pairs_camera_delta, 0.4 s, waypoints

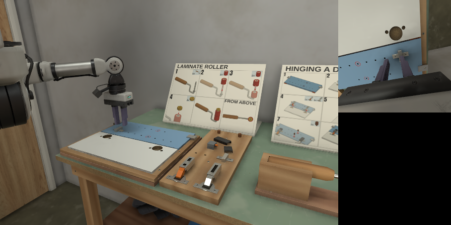R -192 37 878, 5 95 29, -86 -11 50, 30. Base. Camera 344, -4 -95 -30

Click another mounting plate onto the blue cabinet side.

position x=+130 y=+16 z=-82 rotation rx=+0.0 ry=-0.1 rz=+0.1 | base forward=+0 left=+0 turn_left=+0.0
